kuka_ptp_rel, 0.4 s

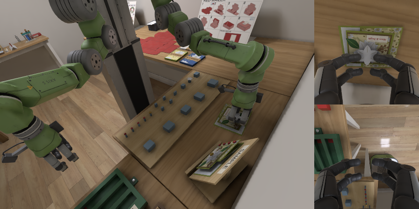R joints 56 -27 96 41 123 146 -115, 300 -515 910, 0 4 -100, -100 -1 0, 22, tips 18 -19 131, 18 19 130, -18 19 131, -18 -19 130. L joints -18 31 33 31 37 -114 -27, 622 20 821, 3 0 -100, -13 99 0, 24, tips 18 21 130, 18 -19 131, -18 -15 130, -18 15 129. Torso joints 681. Base. Camera 731 -429 1312, -60 43 -67, 70 69 -18

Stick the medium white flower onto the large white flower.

R: GRIP(21.8)
L: PTP_REL {A1 -0.02, A2 0.36, A3 -1.40, A4 -0.21, A5 -0.94, A6 1.80, A7 -0.90}
L: GRIP(25.9)
L: SET_thumb({thumb_x 0.0, thumb_y 3.8, thumb_z 0.3})
L: SET_index({index_x 0.0, index_y -6.8, index_z 1.3})
L: SET_middle({middle_x 0.0, middle_y -6.7, middle_z 0.9})
L: SET_ring({ring_x 0.0, ring_y 6.6, ring_z 0.9})
